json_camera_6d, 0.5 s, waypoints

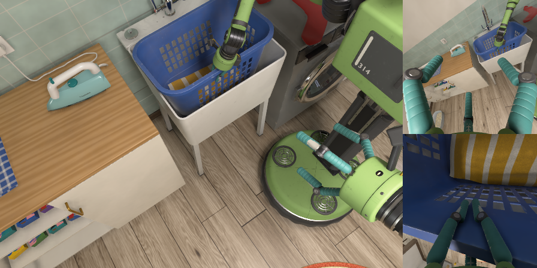R 60 -242 1217, -26 44 86, 40 -76 51, 14. L 190 17 499, -52 -54 66, 81 -54 20, 102. Camera 1863, -9 -42 -90
{"right": {"position": [0.060, -0.242, 1.217], "rotation": [-0.880, -0.475, -0.026, 0.397, -0.764, 0.508], "gripper": 0.014}, "left": {"position": [0.190, 0.017, 0.499], "rotation": [-0.251, -0.645, -0.722, 0.815, -0.544, 0.202], "gripper": 0.102}}

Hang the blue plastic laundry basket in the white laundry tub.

{"right": {"position": [0.063, -0.235, 1.231], "rotation": [-0.877, -0.476, -0.061, 0.393, -0.785, 0.479], "gripper": 0.000}, "left": {"position": [0.192, 0.017, 0.498], "rotation": [-0.250, -0.644, -0.723, 0.815, -0.543, 0.203], "gripper": 0.102}}
